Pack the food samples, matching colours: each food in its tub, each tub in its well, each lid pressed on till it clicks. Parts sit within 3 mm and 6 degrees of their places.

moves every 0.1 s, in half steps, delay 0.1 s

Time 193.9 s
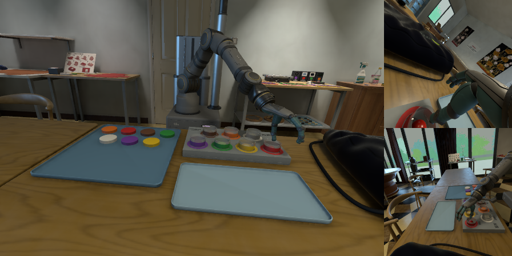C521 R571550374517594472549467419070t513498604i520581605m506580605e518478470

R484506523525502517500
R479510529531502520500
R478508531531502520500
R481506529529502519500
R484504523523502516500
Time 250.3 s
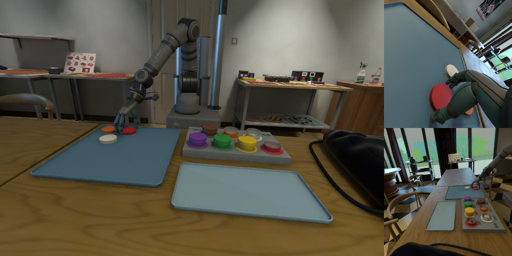C521 R436567420500600500443500418065t513500605i520578606m505577605e491468482

Ri500496500m500495500
Rt500503500i500496500m500495500
Rt500503500i500496500m500495500
Rt500503500i500496500m500495500
R500500500500500500500t500498500i500496500m501500500
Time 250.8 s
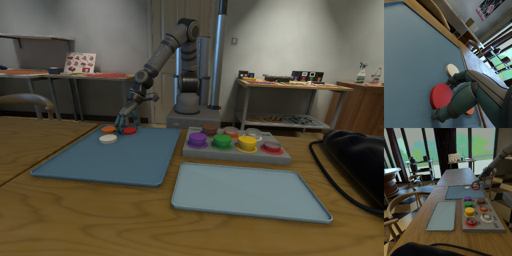C521 R436568420500600500443500418056t513504605i520572606m505572605e491468481

Rt500501500i500500499m500499500
Rt500506500i500499500m500498500
Rt501510500i500499500m500496500
Ri500497500
Rt500508500i500495500m500495499
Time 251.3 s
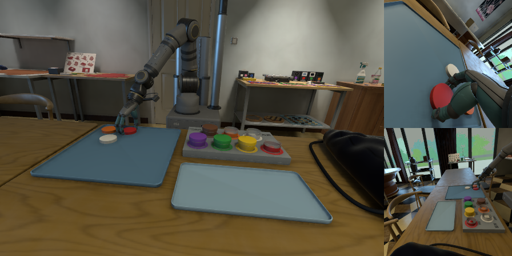C521 R436568420500600500443500418054t513505605i520571605m505571605e491468482

R498490498m500494499
R500478498
R511456494500498500500t500508500
R521438494498494500500e513486553
R532436490498492500500e511484561
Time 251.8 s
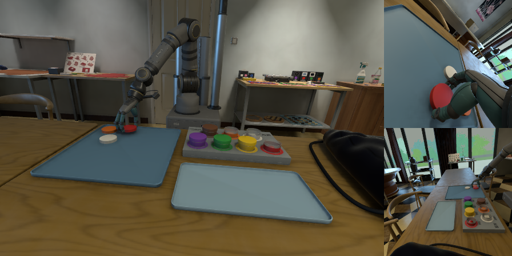C521 R436564420500600500443500418053t513504605i520570605m505570605e492467483

R541448489500490500500e515488551
R547460488500488500500e531494532
R551464487500488500500e550500517
R562462485500484500500e569506510
R587460477498478500500
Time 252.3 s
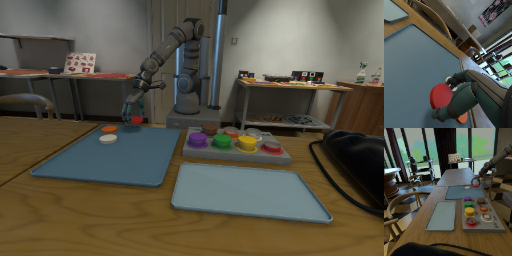C521 R445554417500600499449500414053t513504605i520570605m505570605e497465492

R613462470498470500500
R632470465496466499500
R641478462496464499500e560512529
R645488463496464499500e541508530
R645494463496462499500e528506527
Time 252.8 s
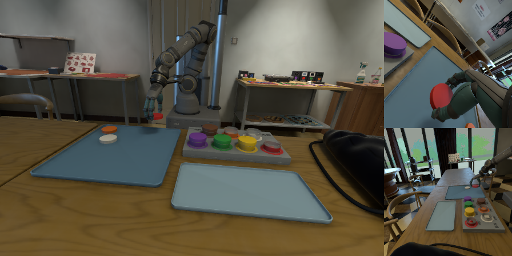C521 R467548411500600498468498405053t513504605i520570605m505570605e513468495

R645498463496462499500e519504520
R645500463496462499500e512504512
R647500461498462498500e507502505
R647500463498462498500e502502498
R645498463498462498500e502502490
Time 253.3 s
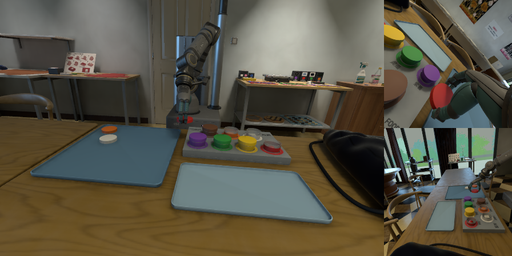C521 R496548403501600496492496400053t513504605i520570605m505570605e517469498

R645500463496464499500e505504483
R645500461496464499500
R645500461496462499500
R645500463496462497500
R645498463496462497500
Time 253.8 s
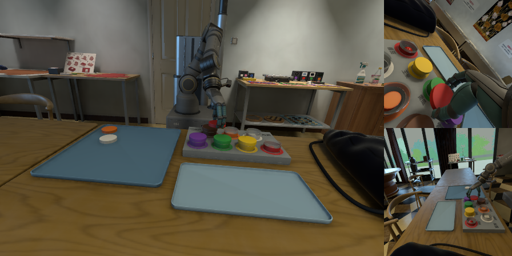C521 R524548395501600494517494402053t513504605i520570605m505570605e520470495

R645500463496462497500
R643500463496464497500
R639500464498464498500
R628502468498466500500
R609506473498472500500
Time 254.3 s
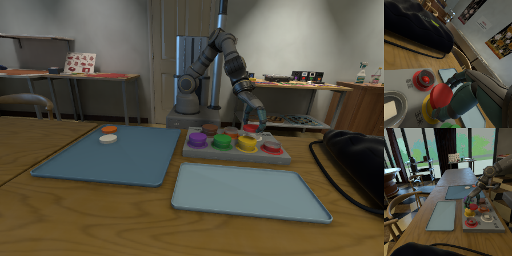C521 R552548387504600493541492409053t513504605i520570605m505570605e528476488

R583512478498478498500
R553516485498486498500
R530516491
hold
hold
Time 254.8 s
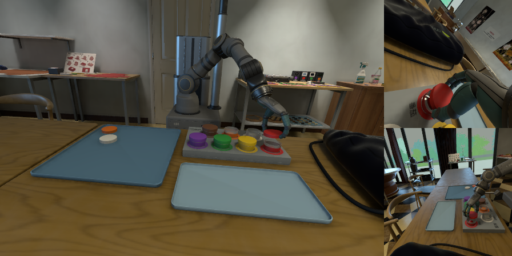C521 R566550384505600493551492415053t513504605i520570605m505570605e534483482

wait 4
R496498499
hold
hold
R496498499
hold
hold
R498514498498500502500
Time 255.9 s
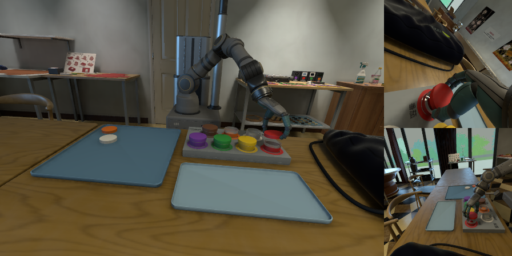C521 R566550384505600493552491415053t513504605i520570605m505570605e534483481

R498528498496500501500
R498532498
R498526498498500502500
R501516496
R503510494
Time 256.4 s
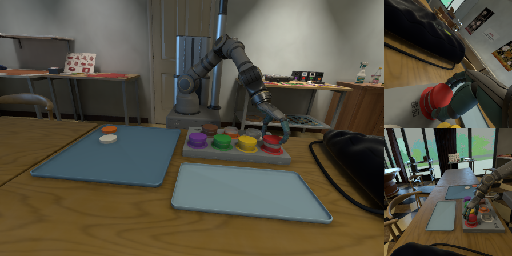C521 R566555383504600491552490415053t513504605i520570605m505570605e534484481

R503506492504500503500
R501506494509500506500
R500508498513500508500
R500508500513500508500
hold
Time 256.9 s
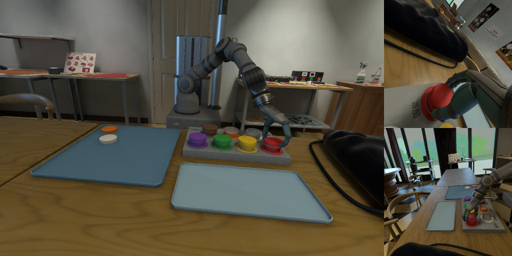C521 R566557382501600495552496415053t513504605i520570605m505570605e536486479

hold
hold
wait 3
Rt501506500i499497500m500496500
R498500500500502498500t500502500i500499500m500499500
R498500500500504498500t500499500i500501500m500501500
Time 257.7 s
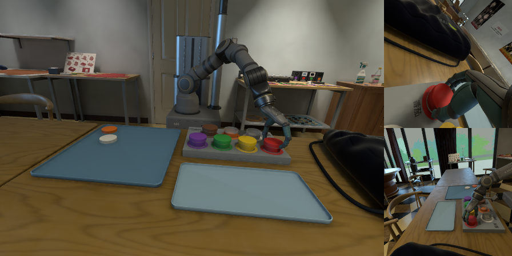C521 R566557383499600498552499415054t513504605i520570605m505571605e538488478

R498498500500506500500t500499500i500501500m500501500
R498488502500504500500t500498500i500502500m500502500
R496474501t500497500i500503500m500502500
R477460502500506500500t500494500i500507500m500507500
R453452504500510500500t500491500i500511500m500511500
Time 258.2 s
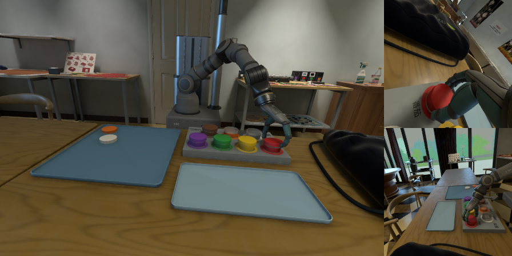C521 R566555383499600498550499413060t513501605i520574605m505573605e538488479

R417464507500518500500t500494500
R384478510500526498500e463456524
R365490514500530498500e457454523
R355496515502532500500e456458520
R353500516502532500500
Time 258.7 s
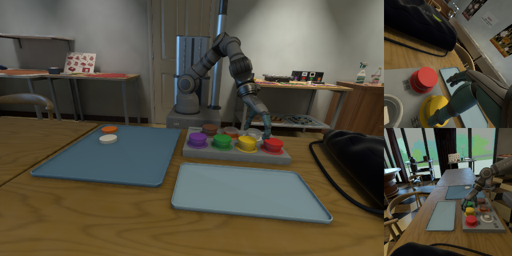C521 R548550385500600498537498407077t513494605i520584605m505584605e533481483

R351500516502534500500
R351500516500534500500
R351500516500534500500
R351500516500534500500
R351500514502532500500
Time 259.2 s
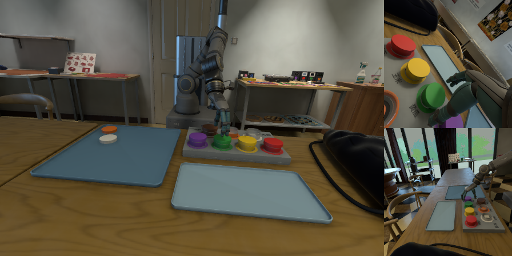C521 R520550388500600498515498401077t513494605i520584605m505584605e525475486

R351500514502532500500e467484492
R351500514502532500500e466486488
R351500516500534500500e466488484
R351500516500534500500e469494480
R353500516500534500500e470498474
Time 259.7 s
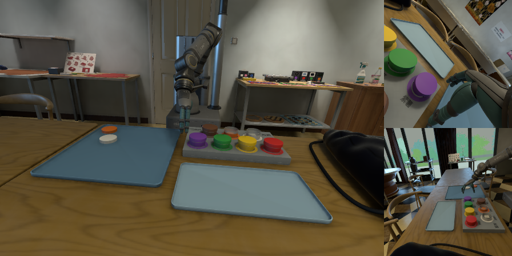C521 R491550392500600499493499400077t513494605i520584605m505584605e518472485

R353500516502532500500e471500468
R351500514502534500500e470504462
R351500514500534500500e469508456
R351500514500534500500e468512450
R351502514500532500500
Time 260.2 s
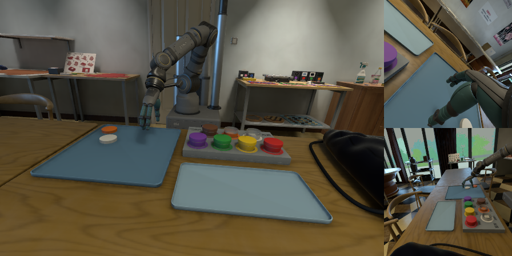C521 R462550395500600500471500404077t513494605i520584605m505584605e512472479

R353508516500532500500
R355516515500532500500
R363530514500530500500
R376542512500528500500
R404554511500522500500
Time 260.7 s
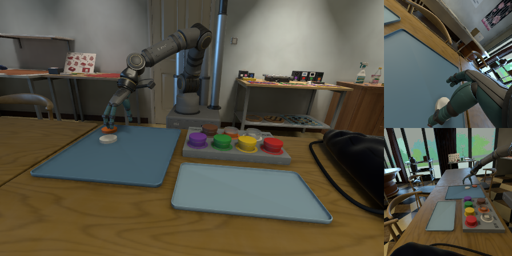C521 R435553398500600500452500412077t513494605i520584605m505584605e504476467

R433560508500516502500
R462552505
R481538503
hold
R498510500
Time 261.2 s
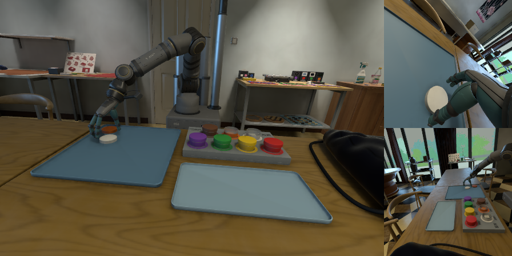C521 R424562400500600500444500417077t513494605i520584605m505584605e497481459

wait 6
R500500500
hold
hold
R500512498t500505500i500495500m500495500
R501522496
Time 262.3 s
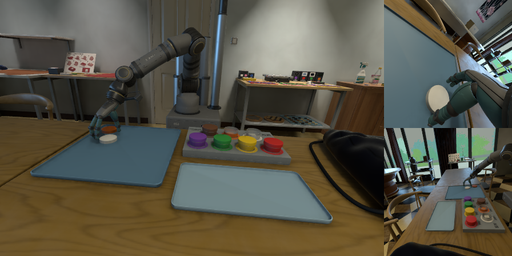C521 R424563400500600500444499417077t513494605i520584605m505584605e497481458

R500528498i500495500m500495500
R500524498t500503500i500496500m500495500
Rt500504500i500495500m500495500
Rt500504500i500495500m500495500
Rt500504500i500495500m500495500
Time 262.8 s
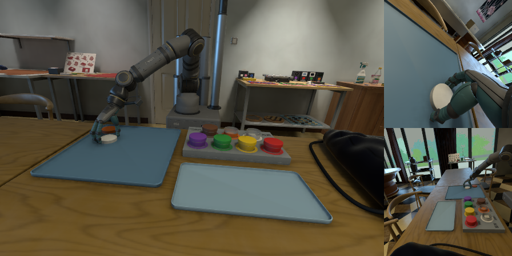C521 R424567399500600500444500417062t513501605i520575605m505575605e496483457

Rt500504500i500495500m500495500
Rt500504500i500495500m500495500
Rt500499500i500495500m501500500
Rt500503500i500499500m500499500
Rt500508500i499498500m500497499
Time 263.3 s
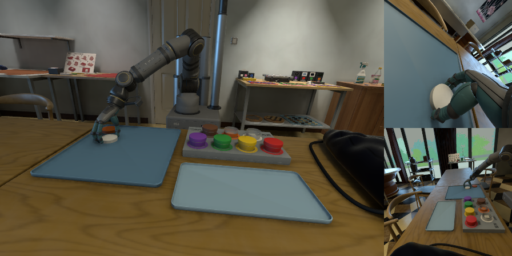C521 R424568399500600500444500417056t513503605i520570605m506571605e496483457

Rt500510500
Rt500510500i499497500m500495499
Ri500496500
hold
R500490500
R502478500
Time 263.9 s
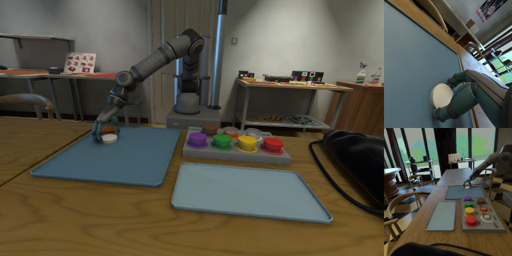C521 R424568399500600500444500417053t513505605i520570605m505571605e496483457

R512454500500496498500
R528432503500492500500
R558420504500486500500
R588418508498478500500
R614432510498470500500
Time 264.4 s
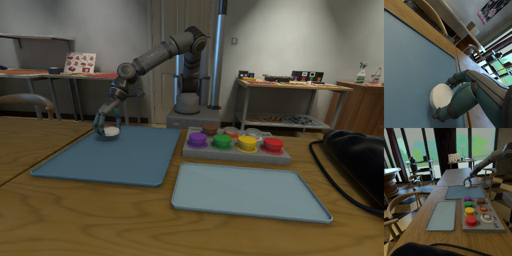C521 R428559400500600500447499415053t513505605i520570605m505571605e499479462

R630448511498466498500
R640466513498464498500e520454605
R646478512498462498500
R648488514498462498500
R650496513498462498500
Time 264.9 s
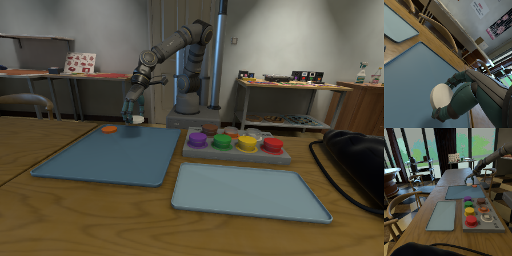C521 R452548401500600498466498406053t513505605i520570605m505571605e506469481

R650500513498462500500
R652500513498460500500e536498559
R652500513498460500500e539502554
R652498513498460498500e535506551
R650498513498460498500e532508546
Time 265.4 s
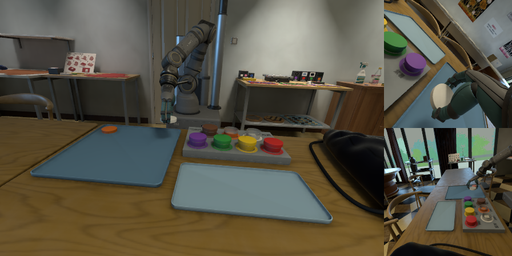C521 R481548403501600496491496400053t513505605i520570605m505571605e512468494

R648500512496462497500e527508541
R648500512496462499500e522506536
R648500512496462499500e515504529
R650500513498460500500e510504522
R650500513498460498500e506502513
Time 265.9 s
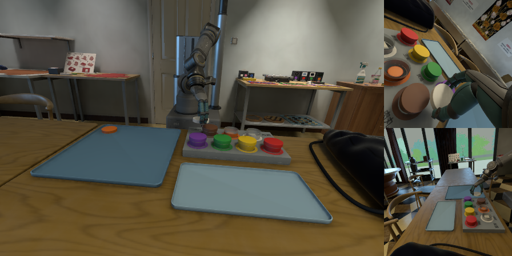C521 R511548405502600494517494402053t513505605i520570605m505571605e518469502

R648498512498460498500e505502507
R646498512498462498500e508504499
R642498511496464499500e511506494
R634500512496466499500
R614504510498470498500
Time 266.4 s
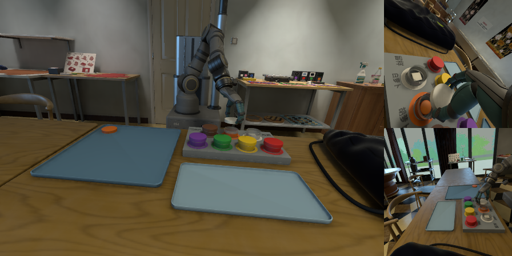C521 R540547407503600494542493410053t513505605i520570605m505571605e521470503

R592510508498476498500
R562514505498482498500
R536516502t502508500i499496500m500495500
hold
hold
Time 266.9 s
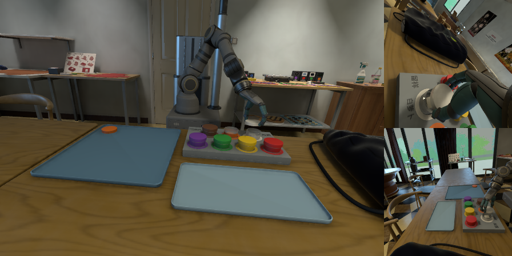C521 R557549408505600493556491417053t513505605i520570605m505571605e524472501

R500502500
Rt499509500
hold
hold
hold
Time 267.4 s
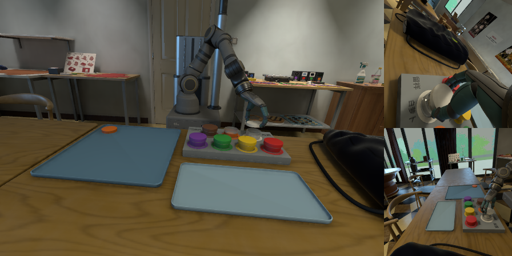C521 R558550408505600493556491418053t514505605i520570606m505571605e524472500

hold
hold
R496500499
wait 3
R498514498
R499526496498500500500
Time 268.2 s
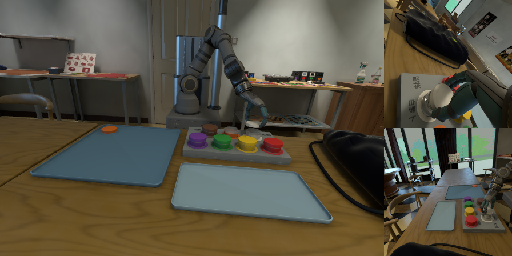C521 R558550408505600493556491418053t513505605i520570606m505571605e524472500

R499530496
R499524496
R501516496
R503510494
R503508494504500503500
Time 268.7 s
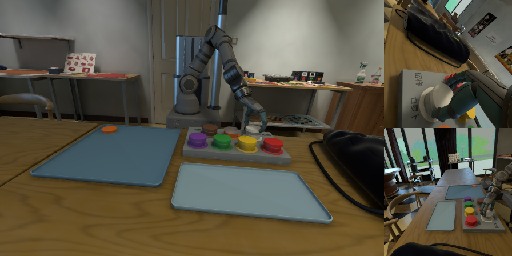C521 R558555407505600492556490418053t513505605i520570606m505571605e524472498

R501508494509500506500
R501508496511500508500t499509500
R498508500511500508500
R498506500
hold
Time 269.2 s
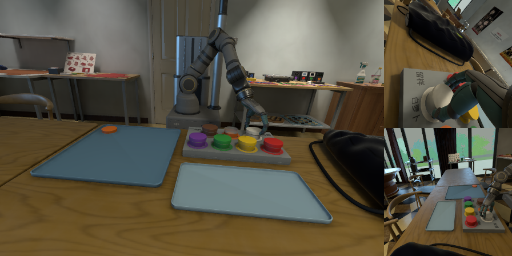C521 R559557407502600497556497417053t512505605i520570606m505571605e529475497

hold
R498500500502500500500
hold
hold
hold
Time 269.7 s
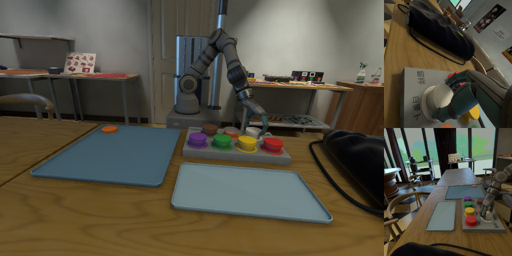C521 R558557407501600499556499417053t512505605i520570606m505571605e530476497

R498500500500502500500t500506500i500497500m500497500
Rt500502500i500499500m500499500
R498500500500504500500t500499500i500501500m500501500
R498498500500504500500t500499500i500502500m500501500
R498488500t500498500i500502500m500502500
R496474499500504500500t500498500i500503500m500503500
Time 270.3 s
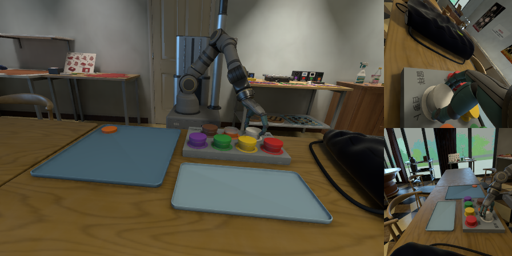C521 R558557407500600499555499416056t512503604i520572606m505572606e530476497

R478460500500508500500t500494500i500507500m500507500
R453454504500512500500t500491500i500511500m500511500
R415464507500522500500t500494500
R385478508500530500500
R364490510500536500500e466480528
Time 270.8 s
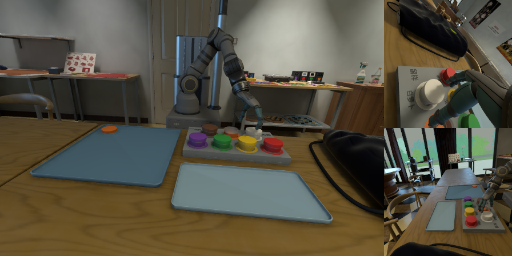C521 R551550408500600498548498412076t512495605i520583606m506583606e528474501

R356498511502538500500e473484526
R353500514502540500500e480490523
R351500514502540500500
R351500514500540500500
R352500512500540500500
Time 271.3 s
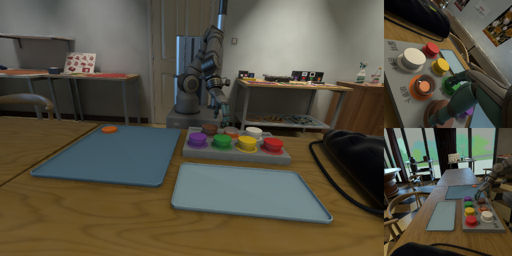C521 R523550411500600499524499403077t512495605i520584606m506584606e522471506

R352500512500540500500e499500496
R352500512502540500500e494496487
R352500512502540500500e488494477
R352500512502540500500e485492471
R352500512500540502500e478490466
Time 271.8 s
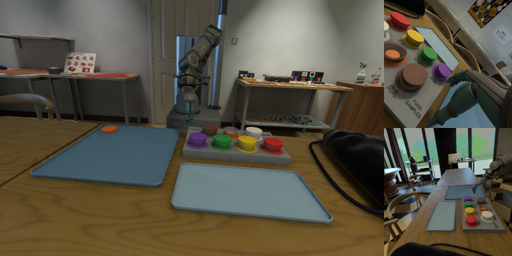C521 R494550414501600499497499400077t512495605i520584606m506584606e521470505

R351500514500540502500e470488462
R351500514500540502500e461486458
R352500512502540500500e451484457
R352500512502540500500e441484457
R352500512502540500500e432486461
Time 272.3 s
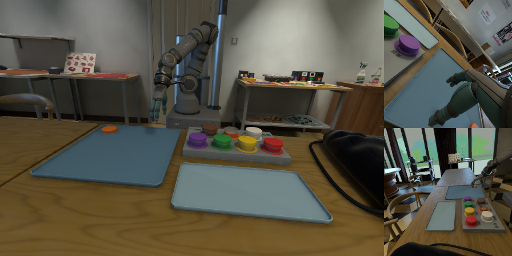C521 R466550417501600499471500404077t512495605i520584606m506584606e515468498

R355500513500538502500e425488466
R360502511500538502500e427492466
R370504511500534502500e431496467
R382506509500532500500e442502461
R389510508500530500500e461508446
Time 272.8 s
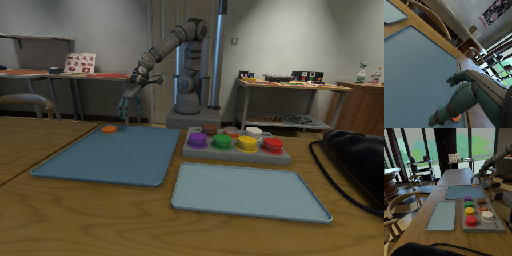C521 R439551419500600500448500414077t512495605i520584606m506584606e501466491

R391522509500530502500e468518429
R393540509500528500500
R409558508500524500500
R431564508500518500500
R460556505500512500500
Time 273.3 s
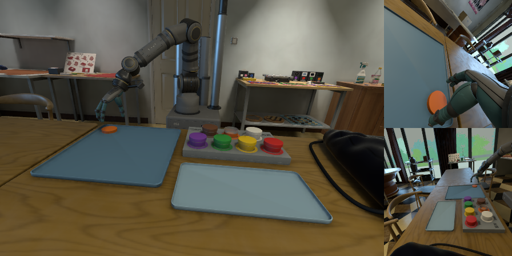C521 R419556421500600500434500425077t512495605i520584606m506584606e493469478

R479542504
hold
hold
hold
hold
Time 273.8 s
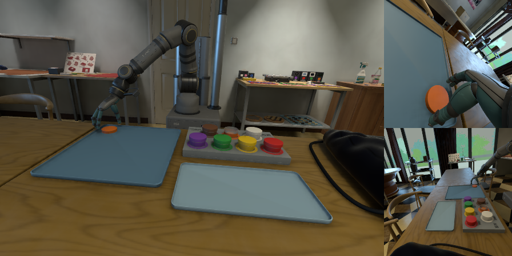C521 R415563422500600500431500428077t512495605i520584606m506584606e489472472

hold
R500512498t501505500i500496500m500496500
R501524496
R501528496i500496500m500496500
R500524498t500504500i500496500m500496500
Rt500504500i500496500m500496500
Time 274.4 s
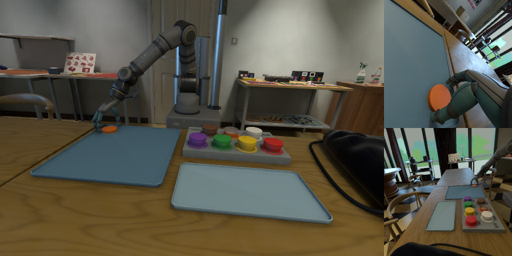C521 R415566422500600500431500428068t513500605i520580606m505580606e487472471

R500508500t500504500i500496500m500496500
Rt500504500i500496500m500495500
Rt500504500i500496500m500495500
Rt500504500i500496500m500495500
Rt500501500i500496500m500495500
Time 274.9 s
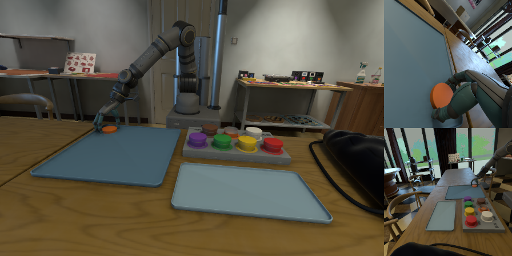C521 R415568421500600500431500428057t513505605i520574606m505574606e487473471

Ri500501500m500499500
Rt500506500i500499500m500498499
Rt500510500i500498500m500498499
Rm500497499
Ri499496500m500495500
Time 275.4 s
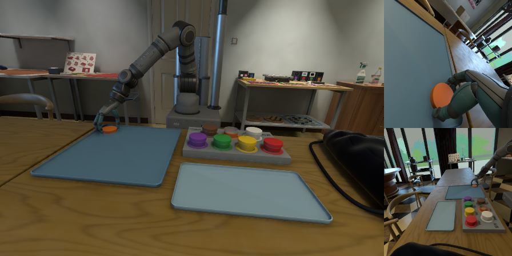C521 R416568421500600500431500428054t513507605i520573606m505573605e487473471

R498498500
R498490498
R502476498
R513452498500496500500
R527432497498492500500
R556420496498484500500
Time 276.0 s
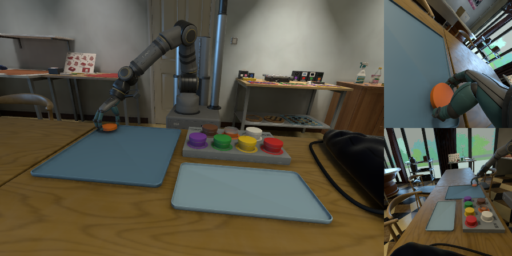C521 R416563421500600500431500427054t513506605i520573606m505573605e488472472

R582422495498478500500e529462599
R591440494498474500500e516466604
R584462495498476500500e507476587
R574480495500478498500e516488556
R572486495500480498500e538496527
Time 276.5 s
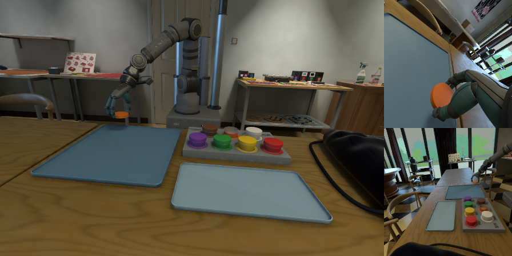C521 R431550420499600498442498418054t513506605i520573606m505573605e494466488

R585486493500476498500e562504515
R607482491498470500500e584508519
R630484489496462499500e591512527
R643488487496458501500e589514536
R646492488496456499500e578516542
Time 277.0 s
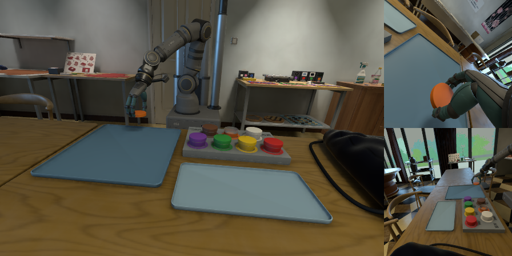C521 R450548418500600498459498409054t513506605i520573606m505573605e506466493

R648496488496456499500e567518547
R648498488496458499500e554518548
R648500488496458499500e544518549
R648500488496458499500e534516547
R648500488498458500500e523512543
